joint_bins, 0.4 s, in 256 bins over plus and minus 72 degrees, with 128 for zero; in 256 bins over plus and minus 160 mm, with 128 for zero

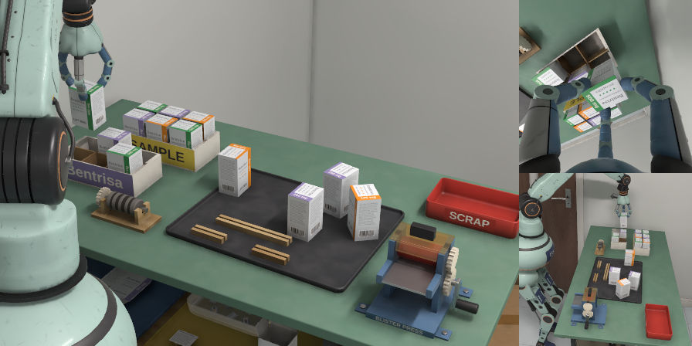R joints -33 39 78 -2 51 2, 511 349 194, 9 9 -99, 84 52 12, 50, tips 0 -33 146, 29 16 146, -29 17 146. Torso joints 302. Base. Camera -675 -732 843, 77 43 -48, 49 -87 0

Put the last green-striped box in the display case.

129 129 129 129 126 127 62 128 128 128 128 128 128 128 128 128 128 128 128 128
